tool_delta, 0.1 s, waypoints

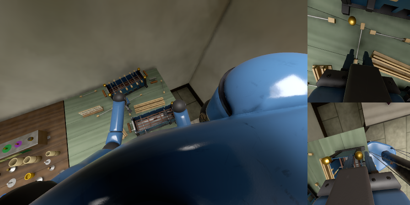R 191 730 246, 24 97 10, 36 0 -93, 36. L -244 813 350, -9 99 15, 84 0 54, 30. Base. Camera 890, 0 90 43, 100 0 0

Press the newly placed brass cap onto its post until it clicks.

R500494490500500500500 L500500500 B500500500
